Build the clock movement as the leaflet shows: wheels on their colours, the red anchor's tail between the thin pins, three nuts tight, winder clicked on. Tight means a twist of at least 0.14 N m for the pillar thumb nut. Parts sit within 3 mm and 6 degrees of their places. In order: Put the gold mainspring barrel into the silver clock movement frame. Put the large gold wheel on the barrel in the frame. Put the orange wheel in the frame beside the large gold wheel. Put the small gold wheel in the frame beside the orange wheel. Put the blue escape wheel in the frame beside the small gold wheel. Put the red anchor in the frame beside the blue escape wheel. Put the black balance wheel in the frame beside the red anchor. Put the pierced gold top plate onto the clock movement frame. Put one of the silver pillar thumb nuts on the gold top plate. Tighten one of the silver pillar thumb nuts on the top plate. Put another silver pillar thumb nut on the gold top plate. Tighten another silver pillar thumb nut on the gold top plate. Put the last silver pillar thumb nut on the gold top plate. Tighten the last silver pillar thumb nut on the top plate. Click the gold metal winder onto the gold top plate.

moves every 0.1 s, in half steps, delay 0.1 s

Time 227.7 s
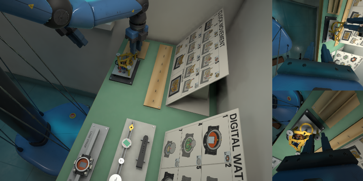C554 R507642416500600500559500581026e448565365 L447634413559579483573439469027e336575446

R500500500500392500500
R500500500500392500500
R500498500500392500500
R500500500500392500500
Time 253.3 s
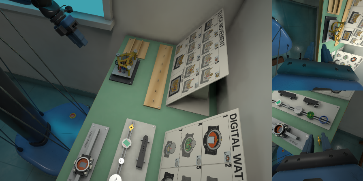C554 R463655245560577523535500406027e402593306 L447634413559579483573439469027e336575446

R500522500
R499514502
hold
hold
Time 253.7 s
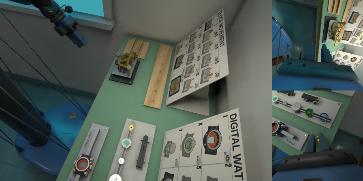C554 R463657245560577522535500406016e402592305 L447634413559579483573439469027e336575446

R500500500500500500483
hold
hold
hold
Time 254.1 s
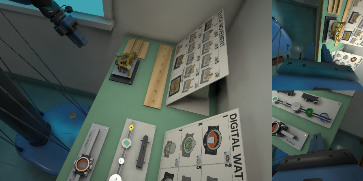C554 R463657245560577522535500406003e402592305 L447634413559579483573439469027e336575446

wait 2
R500480500
R500456500
R500428503500496500500
R501408508499492502500
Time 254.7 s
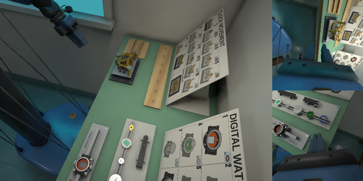C554 R463648245560577523535500406003e401593307 L447634413559579483573439469027e336575446

R509406530498488503500
R518420558498484503500
R527450582498480503500
R535478598500480503500
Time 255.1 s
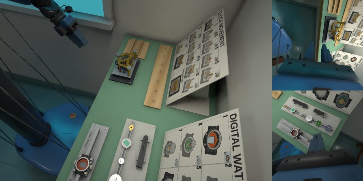C554 R466632257555579527545498411003e400594313 L447634413559579483573439469027e336575446

R537494605500480503500
R537498605499480502500
R537500605499482502500
R537500605500482503500
